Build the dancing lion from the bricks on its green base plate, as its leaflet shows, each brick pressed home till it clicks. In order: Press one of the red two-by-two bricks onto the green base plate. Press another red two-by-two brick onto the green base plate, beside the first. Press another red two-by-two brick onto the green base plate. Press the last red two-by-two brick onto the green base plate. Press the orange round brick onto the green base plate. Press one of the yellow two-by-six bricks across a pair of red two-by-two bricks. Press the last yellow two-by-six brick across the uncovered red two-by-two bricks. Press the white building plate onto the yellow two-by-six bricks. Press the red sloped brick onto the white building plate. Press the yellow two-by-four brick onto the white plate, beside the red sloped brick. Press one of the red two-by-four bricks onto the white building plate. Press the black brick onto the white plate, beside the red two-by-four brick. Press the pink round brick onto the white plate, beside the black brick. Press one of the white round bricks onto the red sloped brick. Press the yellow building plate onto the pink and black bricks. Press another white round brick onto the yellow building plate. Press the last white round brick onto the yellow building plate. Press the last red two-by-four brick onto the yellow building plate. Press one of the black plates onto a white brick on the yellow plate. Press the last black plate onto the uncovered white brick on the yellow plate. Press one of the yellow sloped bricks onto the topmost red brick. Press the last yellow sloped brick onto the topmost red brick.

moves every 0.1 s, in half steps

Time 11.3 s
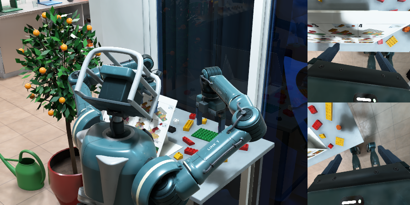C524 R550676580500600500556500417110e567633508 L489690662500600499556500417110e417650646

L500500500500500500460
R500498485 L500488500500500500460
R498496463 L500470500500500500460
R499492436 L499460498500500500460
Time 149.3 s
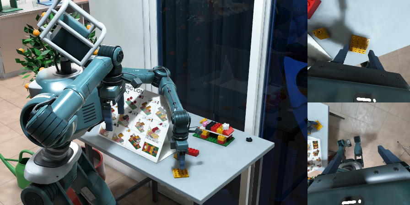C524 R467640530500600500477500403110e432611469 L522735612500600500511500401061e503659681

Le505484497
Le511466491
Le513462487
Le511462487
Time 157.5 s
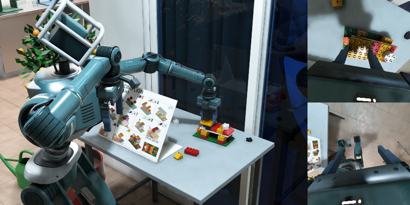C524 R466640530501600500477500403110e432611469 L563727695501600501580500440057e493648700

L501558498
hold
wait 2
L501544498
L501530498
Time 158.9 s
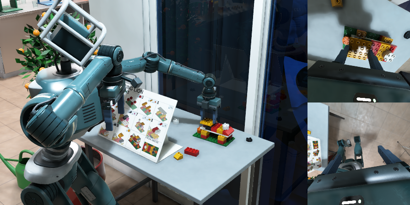C524 R467640530500600500477500403110e432611469 L563726695501600500580499439057e492647701

L500492500
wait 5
L500502500
hold
hold
hold
L500502500
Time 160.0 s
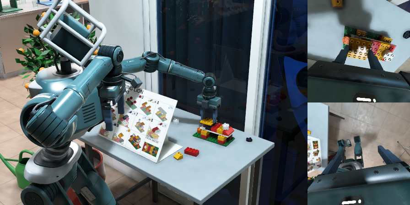C524 R467640530500600500477500403110e432611469 L563726695501600500580499439057e491647701

L501506498
L501508498
L500510500
L500516500
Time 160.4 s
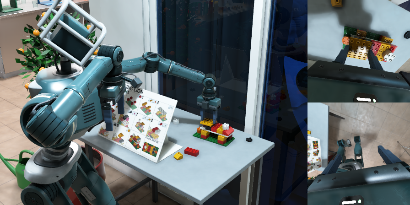C524 R467640530500600500477500403110e432611469 L563727695501600500580499440057e492647701

L500524500
L500532500e511510491
L500540500e509510490
L500542500
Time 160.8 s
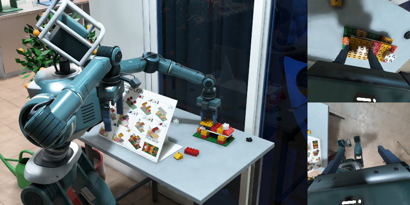C524 R466640530500600500477500403110e432611469 L563728695502600500580498440057e492647700

hold
hold
hold
L500544500
L500548500
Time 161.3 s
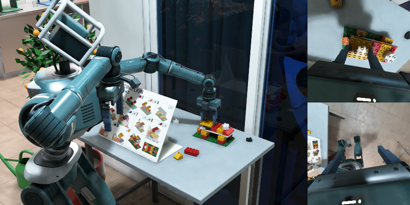C524 R466640530500600500477500403110e432611469 L563728695502600500580499440057e493648700

L500550500
hold
hold
L500554500
L500558500
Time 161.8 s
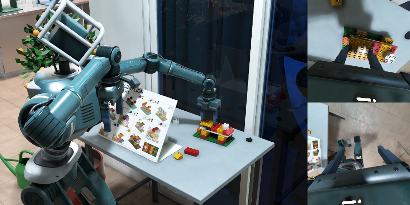C524 R466640530501600500477500403110e432611469 L563728695501600501580499440057e493648699

hold
hold
hold
L500544500
L500532500
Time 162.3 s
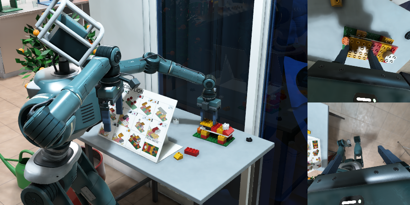C524 R466640530501600500477500403110e432611469 L563728695501600501580500440057e493648699

L500516500
L500504500
L500502500
hold
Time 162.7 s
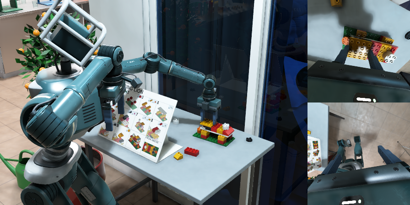C524 R467640530500600500477500403110e432611469 L563728695501600501580500440057e492647700

hold
hold
L500502500500500500513
hold
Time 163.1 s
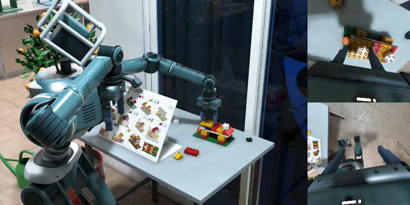C524 R467640530500600500477500403110e432611469 L563728695501600501580500440066e492647700

L500502500
hold
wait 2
L500498500
hold
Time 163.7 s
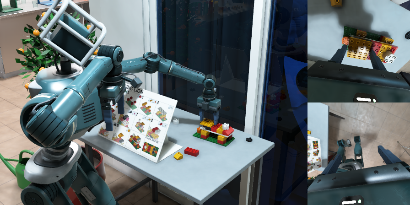C524 R467640530500600500477500403110e432611469 L563728695501600501580500440070e492647700

L500494500
L497478501500498500500
L491460508500494500500
L470458528500490500500
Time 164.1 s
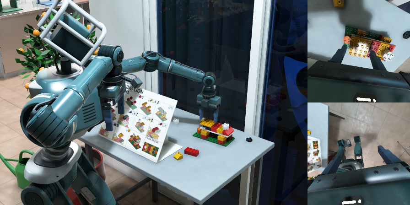C524 R467640530500600500477500403110e432611469 L562723695501600501581500441070e491645702

L446468550498486499500
L431496566497482501500
L424522572499482502500e434498550
L424540572499482502500e437502541
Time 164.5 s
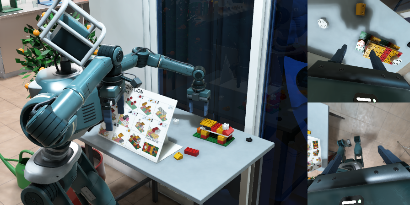C524 R467640530500600500477500403110e432611469 L549721708501600500587500451070e478644713

L425542570500482500500
L425544570499484502500
L428542567499484502500
L436538561500484500500
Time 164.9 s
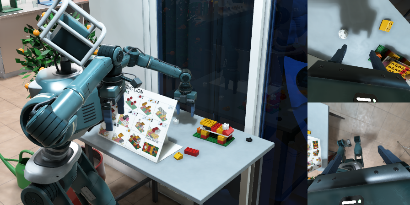C524 R467640530500600500477500403110e432611469 L534730722500600500592500462070e465645719

L446532552500486500500
L458524539500490500500
L470518528500494500500
L484510516
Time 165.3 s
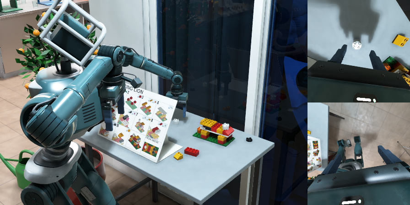C524 R467640530500600500477500403110e432611469 L525735731500600500595500469070e459645722

hold
hold
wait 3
L503498499
hold
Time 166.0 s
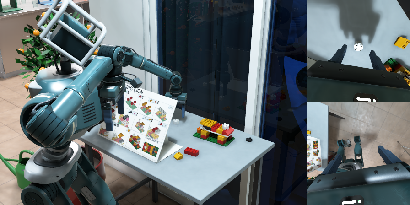C524 R467640530500600500477500403110e432611469 L524735732500600500595500469070e458645722

hold
hold
L500500500500500500478
hold
hold
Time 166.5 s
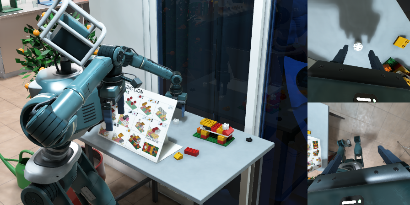C524 R467640530500600500477500403110e432611469 L524735732500600500595500469058e458645722

hold
hold
hold
L498516499
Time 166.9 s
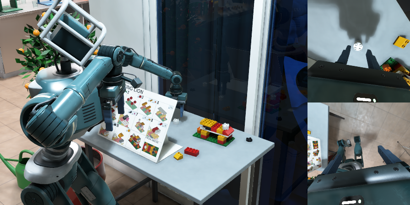C524 R467640530500600500477500403110e432611469 L524735732500600500595500469048e458645722

L496540499499498502500
L496550499
L500540500500500500500
L499524502
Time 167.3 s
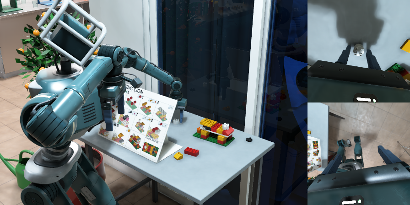C524 R467640530500600500477500403110e432611469 L524744732500600500595500470048e463647720

hold
L500502500
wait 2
L500500500500500500460
L500500500500500500460
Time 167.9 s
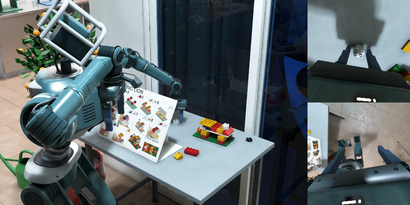C524 R467640530500600500477500403110e432611469 L524745732500600500595500470047e463647720

L500500500500500500460
L500500500500500500462
hold
hold
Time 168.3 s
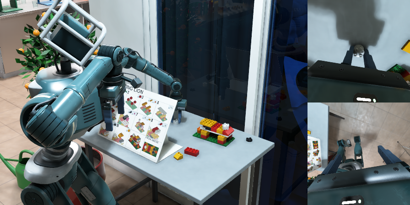C524 R467640530500600500477500403110e432611469 L524745732500600500595500470030e463647720

L500488500
L501464498
L513444485500506500500
L531436464500512500500
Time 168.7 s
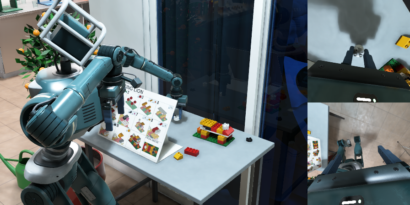C524 R467640530500600500477500403110e432611469 L526737730500600500594500467030e460646721

L552440443500516500500
L564448430500518500500
L570454426500520500500e555492480
L571458424500520500500e562488476
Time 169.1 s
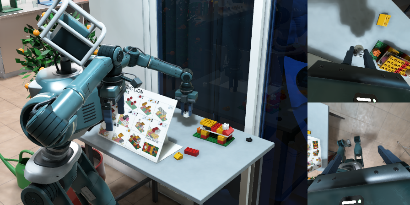C524 R467640530500600500477500403110e432610469 L539726715500600500589500455030e467645719

L571460422500520500500
L569464421500518500500
L566470427500518500500
L558482437500516500500
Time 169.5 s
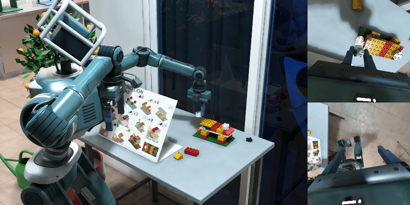C524 R467640530500600500477500403110e432611469 L553719700500600500582500443030e480643711

L544500453500512500500
L526520473501508498500
L509526490
hold
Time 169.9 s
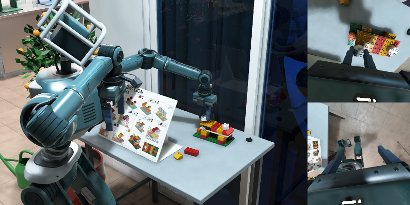C524 R467640530500600500477500403110e432611469 L558722695500600500580500439030e487644706

hold
hold
L501502498499498502500
L501506496499496502500
L501510496
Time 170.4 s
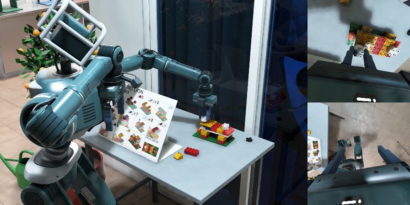C524 R467640530500600500477500403110e432611469 L558723694500600500580500441030e487644705

L500512500
L501510503
L500510500
L500518500
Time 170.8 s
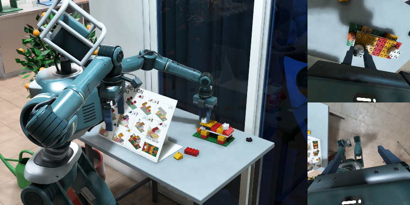C524 R467640530500600500477500403110e432611469 L558725694500600500581500441030e488645705

L500526500
L500532500
L500536500
hold
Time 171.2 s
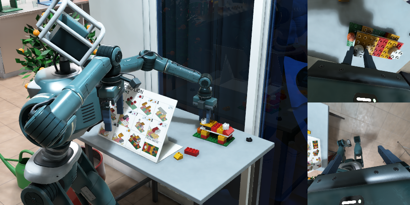C524 R466640530500600500477500403110e432611469 L558726694500600500581500441030e488646704

L500534500
L500520500
L500508500
L500504500
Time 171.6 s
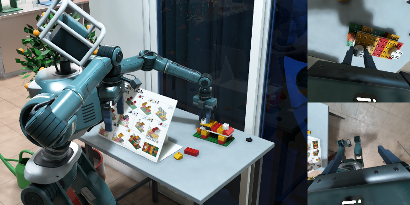C524 R467640530500600500477500403110e432611469 L558726694500600500581500441030e488646705

Le505496497
hold
hold
L500502500499500502517
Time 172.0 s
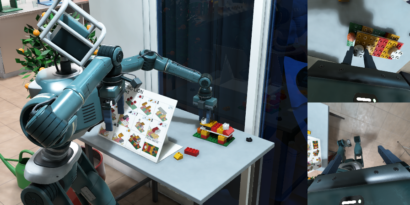C524 R467640530500600500477500403110e432611469 L558726694500600500581500441030e488645705

L500500500
hold
L501496498
hold
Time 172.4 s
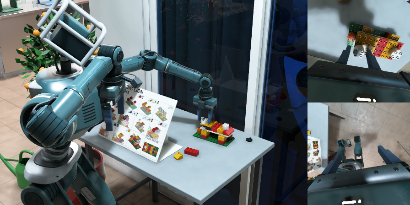C524 R467640530500600500477500403110e432611469 L558726694499600500581501441047e488645704

L500496500
hold
hold
hold
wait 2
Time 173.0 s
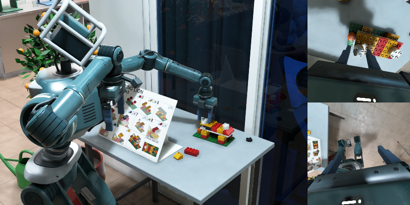C524 R467640530500600500477500403110e432611469 L558725694499600500581501441047e488645705

Le497508501
Le492516504
Le492520504
L500502500e492524504
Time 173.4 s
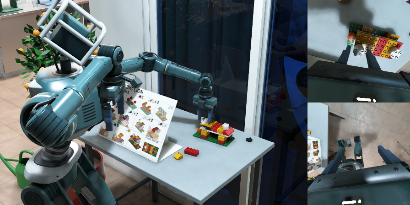C524 R467640530500600500477500403110e432610469 L558725694499600500581500441047e487648705

Le495526503
Le493528502
Le496524501
Le494526500
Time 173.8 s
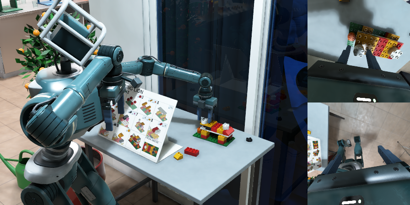C524 R467640530500600500477500403110e432611469 L558726694499600500581500441047e486653706

hold
Le498512499
hold
hold
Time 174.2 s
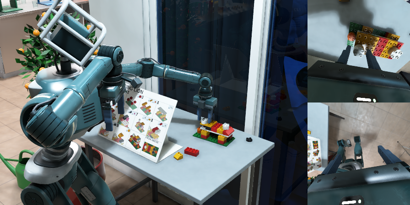C524 R467640530500600500477500403110e432611469 L558726694499600500581501441047e486656706

hold
L497476501
L490454505
L461456523500498500500
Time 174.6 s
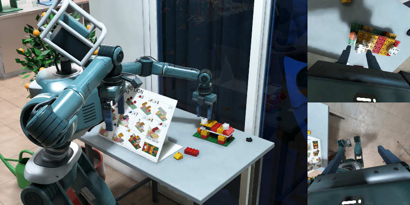C524 R467640530500600500477500403110e432611469 L556720695499600500581500441047e484654707

L426480541500496500500
L405502554500496500500
L403514555500496500500
L403520555500496500500
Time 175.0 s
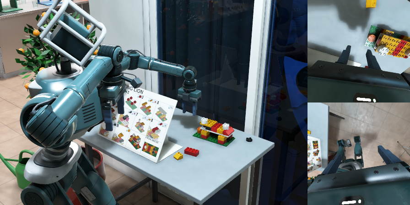C524 R467640530500600500477500403110e432611469 L537720706500600500583500444047e468649718

L403522555500496500500
L400522556499496502500
L400522556497494501500
L403522555
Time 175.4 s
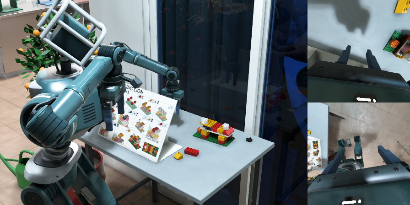C524 R467640530500600500477500403110e432611469 L516724718500600500585500447047e450640724

L403522555500496500500
L403522555500496500500e434460502
L400520556500494500500e437466499
L401520554e440470496
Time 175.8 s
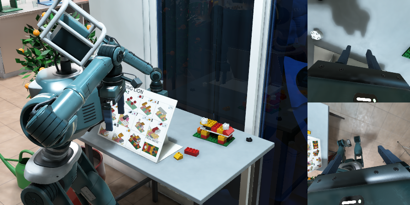C524 R467640530500600500477500403110e432611469 L496728729500600500586500450047e436631725

L400522556500496500500
L403522555499496502500
L404520555499494502500
L413520548
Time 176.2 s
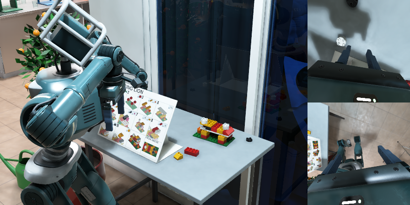C524 R467640530500600500477500403110e432611469 L476733741500600500588500452047e426626723

L425516543500496500500
L443512532
L459510523
L477506512
